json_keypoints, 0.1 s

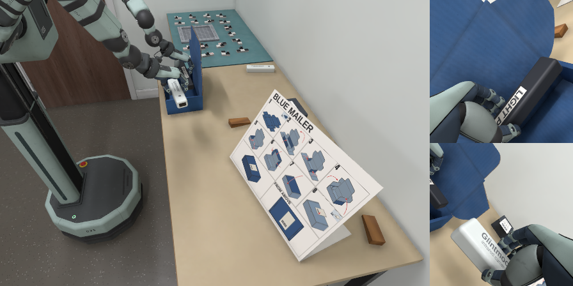R 541 -230 994, 20 3 -98, 97 15 20, 31, tips 12 17 104, 18 61 105, 4 61 105, -10 61 102. L 601 33 903, 11 0 -99, -99 3 -11, 24, tips 13 -19 104, 17 -56 106, 3 -55 105, -11 -54 101. Base. Camera 505 -1015 1511, 16 69 -71, 98 -21 1
{"right": {"points": [516.9, -232.7, 1111.5, 516.2, -233.6, 988.8, 565.6, -225.7, 999.1], "thumb": [12.4, 17.1, 104.5], "index": [17.5, 60.7, 105.4], "middle": [4.2, 60.9, 105.3], "ring": [-10.1, 61.1, 102.2]}, "left": {"points": [588.6, 33.0, 1022.5, 579.6, 33.9, 900.8, 623.2, 32.4, 905.5], "thumb": [13.1, -19.3, 104.4], "index": [17.4, -56.1, 105.6], "middle": [2.6, -55.2, 104.9], "ring": [-11.0, -54.4, 101.4]}, "base": [0.0, 0.0, 0.000]}

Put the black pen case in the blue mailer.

{"right": {"points": [516.2, -229.9, 1112.8, 522.3, -229.7, 991.7, 557.2, -224.2, 998.8], "thumb": [14.8, 54.0, 89.0], "index": [17.4, 38.3, 98.3], "middle": [3.6, 49.4, 101.1], "ring": [-10.3, 55.2, 100.7]}, "left": {"points": [592.4, 35.3, 994.8, 591.0, 35.7, 873.9, 619.7, 34.7, 877.0], "thumb": [17.8, -57.0, 87.2], "index": [16.7, -34.3, 97.3], "middle": [3.3, -46.4, 101.7], "ring": [-10.6, -51.0, 100.3]}, "base": [0.0, -0.1, 0.000]}
